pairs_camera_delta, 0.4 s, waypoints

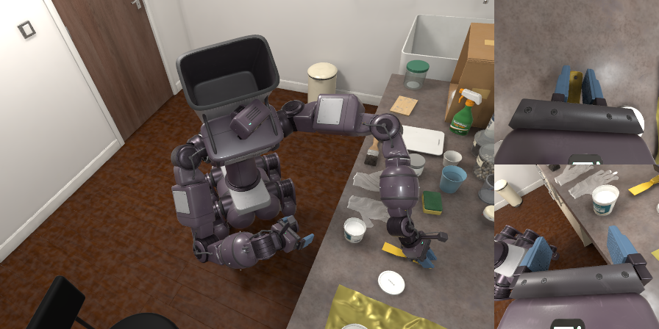R 187 234 1226, 77 -21 60, 61 52 -60, 94. L 635 338 1196, 66 73 19, -56 64 -52, 23. Camera 1205, -12 -69 -71

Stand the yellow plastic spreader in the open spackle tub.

R: position x=+0 y=+0 z=+0 | L: position x=-97 y=-100 z=-80 rotation rx=-16.1 ry=+21.8 rz=+0.3 grip=-23
